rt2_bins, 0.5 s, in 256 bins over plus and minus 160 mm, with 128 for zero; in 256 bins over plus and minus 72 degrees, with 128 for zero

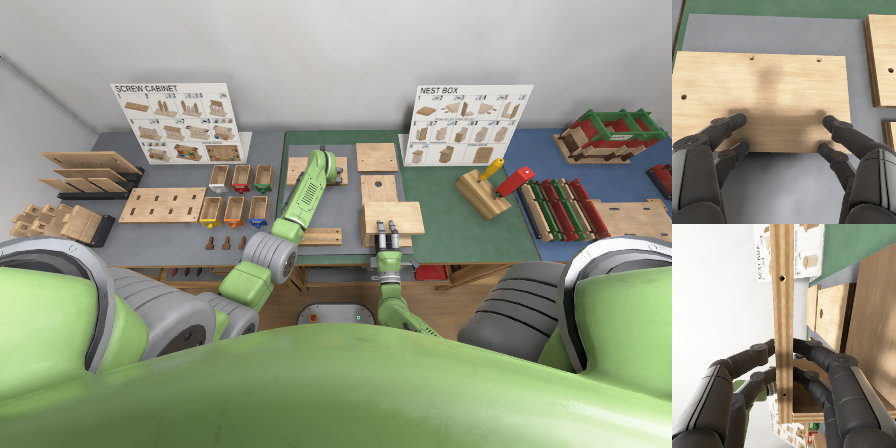R 383 -153 145, 100 0 -1, -1 0 -100, 8, tips 19 -11 145, 18 12 146, -18 12 145, -18 -12 146. L 643 42 48, 49 0 -87, 1 -100 1, 84, tips 19 50 146, 18 -50 147, -18 -49 147, -18 49 147. Base. Head 0 65. Camera 92 -1 787, 42 0 -91, 0 -100 0

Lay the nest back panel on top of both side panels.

0 128 128 128 128 128 128 255 128 128 128 128 128 128 128 128 128 128 128 128 86 128 128 128 132 128 85 128 128 128 128 128 128 128 127 128 128 128 127 128 128 128 128 128
